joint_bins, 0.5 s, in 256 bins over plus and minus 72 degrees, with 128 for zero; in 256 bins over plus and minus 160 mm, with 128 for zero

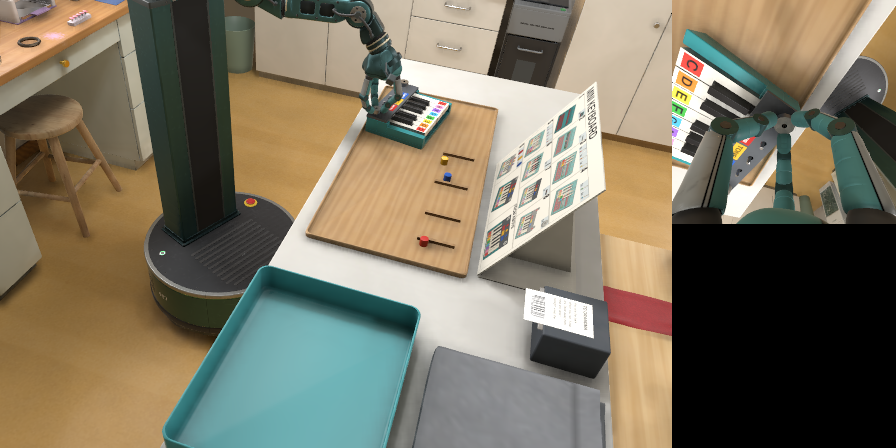R joints -33 5 85 -10 -51 -164, 420 203 858, 1 0 -100, -93 -36 0, 21, tips 0 -18 151, 16 9 151, -16 9 151. Torso joints 827. Base. Camera 1171 -878 1575, -47 60 -65, 75 66 7

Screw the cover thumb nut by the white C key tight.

117 137 116 83 96 216 0 128 133 124 122 125 123 134 125 123 128 128 128 128
